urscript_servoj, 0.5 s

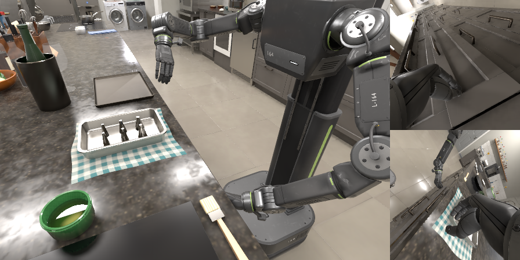R joints 58 57 -51 109 93 -69 -52, 504 -180 1024, 30 0 -95, 0 100 0, 23, tips 13 21 105, 18 57 106, 4 56 105, -10 57 102, -23 59 92. L joints 29 45 -88 77 -99 -34 81, 491 206 697, 92 12 -37, -14 99 0, 0, tips 12 -37 104, 18 -44 106, 4 -45 105, -10 -39 101, -23 -44 92. Torso joints 749. Camera 692 565 1319, -32 -76 -57, -92 39 -1
servoj([1.0141, 0.9876, -0.8958, 1.8973, 1.6244, -1.1966, -0.9150]) # right
rq_move(183) # right
set_thumb([0.013, 0.021, 0.105]) # right
set_index([0.018, 0.057, 0.106]) # right
set_middle([0.004, 0.056, 0.105]) # right
set_ring([-0.010, 0.057, 0.102]) # right
set_little([-0.023, 0.059, 0.092]) # right
servoj([0.5008, 0.7920, -1.5364, 1.3411, -1.7314, -0.5874, 1.4054]) # left
rq_move(255) # left
set_thumb([0.012, -0.037, 0.104]) # left
set_index([0.018, -0.044, 0.106]) # left
set_middle([0.004, -0.045, 0.105]) # left
set_ring([-0.010, -0.039, 0.101]) # left
set_little([-0.023, -0.044, 0.092]) # left
set_torso([0.749])

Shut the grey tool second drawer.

servoj([1.0140, 0.9873, -0.8957, 1.8961, 1.6250, -1.1968, -0.9161]) # right
rq_move(182) # right
set_thumb([0.013, 0.022, 0.105]) # right
set_index([0.018, 0.057, 0.105]) # right
set_middle([0.004, 0.057, 0.105]) # right
set_ring([-0.010, 0.056, 0.102]) # right
set_little([-0.023, 0.058, 0.092]) # right
servoj([0.5509, 0.7537, -1.5472, 1.2669, -1.7627, -0.5592, 1.4768]) # left
set_thumb([0.013, -0.041, 0.103]) # left
set_index([0.017, -0.041, 0.105]) # left
set_middle([0.003, -0.046, 0.105]) # left
set_ring([-0.010, -0.042, 0.102]) # left
